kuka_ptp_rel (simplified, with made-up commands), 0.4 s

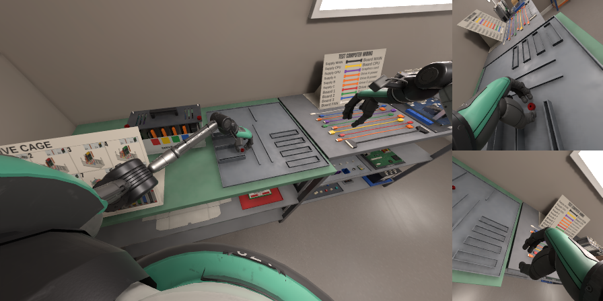R joints 52 38 -28 83 49 -79 3, 609 -275 236, 0 -1 -100, 96 27 -1, 28, tips 15 25 124, 24 68 125, 7 68 125, -10 40 66, -21 39 60. L joints 36 21 -39 76 47 -59 -19, 556 83 27, 0 1 -100, -70 71 1, 25, tips 16 -27 124, 24 -67 125, 6 -67 125, -10 -40 66, -21 -39 60. Torso joints 367. Base. Head 17 49. Camera 86 22 571, 61 19 -77, 28 -96 -1

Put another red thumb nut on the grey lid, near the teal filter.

L: PTP_REL {A1 -0.15, A2 0.03, A3 -0.01, A4 -0.03, A5 -0.01, A6 0.17, A7 -0.08}
L: GRIP(25.8)
